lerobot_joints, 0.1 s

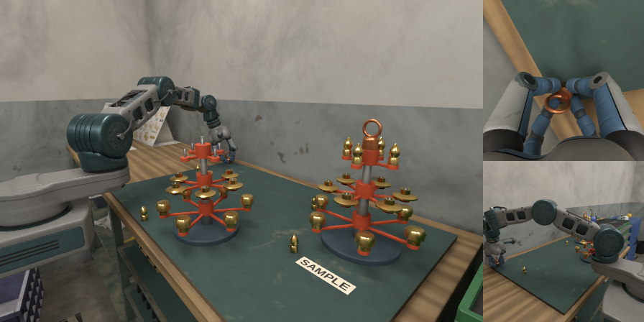R joints 1 -33 59 50 32 56 -105, 765 195 36, 31 -15 -94, -27 93 -24, 22, tips 0 -19 157, 18 0 156, 0 22 157, -22 0 157. Torso joints 580. Base. Camera 87 -739 339, 61 75 -26, 78 -63 -1
{"j1.pos": 1.0, "j2.pos": -32.7, "j3.pos": 59.0, "j4.pos": 49.7, "j5.pos": 31.8, "j6.pos": 56.3, "j7.pos": -105.2, "grip.pos": 14, "thumb_x.pos": 0.0, "thumb_y.pos": -18.9, "thumb_z.pos": 156.7, "index_x.pos": 18.4, "index_y.pos": 0.0, "index_z.pos": 156.3, "middle_x.pos": 0.0, "middle_y.pos": 22.1, "middle_z.pos": 156.6, "ring_x.pos": -22.3, "ring_y.pos": 0.0, "ring_z.pos": 157.2, "t1.pos": 580.1, "forward.pos": 0.0, "left.pos": 0.0, "turn_left.pos": 0.0}

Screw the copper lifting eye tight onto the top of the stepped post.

{"j1.pos": 0.9, "j2.pos": -32.6, "j3.pos": 59.1, "j4.pos": 49.6, "j5.pos": 31.8, "j6.pos": 56.3, "j7.pos": -105.2, "grip.pos": 4, "thumb_x.pos": 0.0, "thumb_y.pos": -3.2, "thumb_z.pos": 148.7, "index_x.pos": -2.3, "index_y.pos": 0.0, "index_z.pos": 144.5, "middle_x.pos": 0.0, "middle_y.pos": -1.3, "middle_z.pos": 144.1, "ring_x.pos": 3.0, "ring_y.pos": 0.0, "ring_z.pos": 143.7, "t1.pos": 580.1, "forward.pos": 0.0, "left.pos": 0.0, "turn_left.pos": 0.0}
